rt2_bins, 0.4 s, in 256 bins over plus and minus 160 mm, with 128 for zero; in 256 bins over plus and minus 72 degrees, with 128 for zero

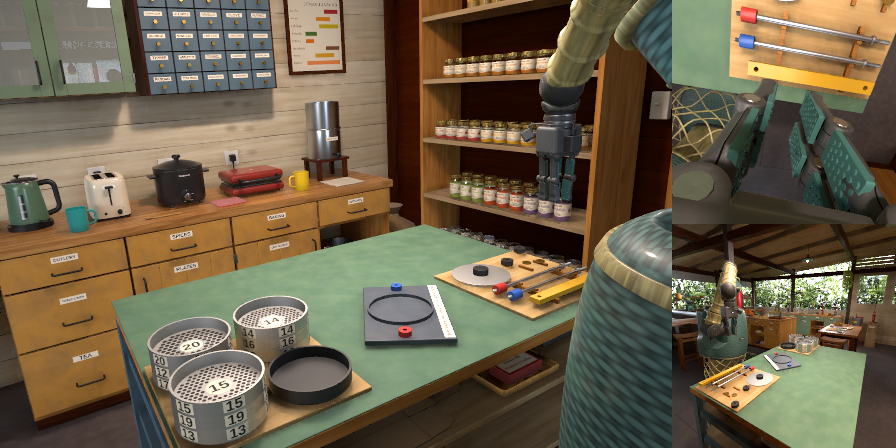R 545 -393 266, 0 -1 -100, -12 -99 1, 24. Camera -139 583 529, 83 -49 -27, -52 -85 -6

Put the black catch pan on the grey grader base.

0 136 166 114 128 128 122 201
